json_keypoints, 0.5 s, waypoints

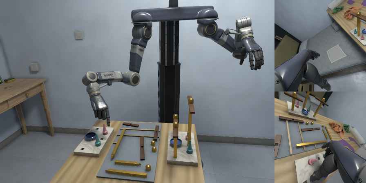R 434 -456 107, -1 -2 -100, 86 51 -2, 72, tips 15 -12 123, 15 106 123, 6 44 74, -10 40 65, -21 39 60. L 373 328 347, 0 0 -100, -100 0 0, 96, tips 15 12 123, 21 -106 124, 4 -106 125, -13 -107 122, -28 -104 102. Base. Camera 1386 -288 605, -94 2 -34, 4 100 -5
{"right": {"points": [435.7, -453.0, 227.1, 394.6, -478.8, 108.2, 473.7, -432.4, 106.1], "thumb": [15.4, -11.8, 123.1], "index": [15.0, 105.9, 123.4], "middle": [5.9, 43.9, 74.4], "ring": [-9.6, 40.3, 65.4], "little": [-21.3, 38.8, 59.5]}, "left": {"points": [372.9, 327.9, 466.9, 314.6, 328.2, 347.1, 430.6, 328.3, 346.8], "thumb": [15.0, 12.0, 123.1], "index": [21.1, -105.7, 124.2], "middle": [4.0, -106.2, 125.3], "ring": [-12.6, -106.9, 121.5], "little": [-28.2, -104.4, 102.2]}, "base": [0.0, 0.0, 0.000]}

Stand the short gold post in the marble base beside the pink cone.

{"right": {"points": [469.4, -432.3, 243.3, 440.0, -451.5, 124.2, 498.4, -425.9, 122.7], "thumb": [15.5, 7.3, 124.4], "index": [15.0, 86.1, 125.4], "middle": [5.9, 43.2, 75.0], "ring": [-9.6, 40.4, 65.6], "little": [-20.7, 39.3, 59.7]}, "left": {"points": [373.0, 328.0, 466.9, 314.7, 328.3, 347.1, 430.7, 328.4, 346.7]}}
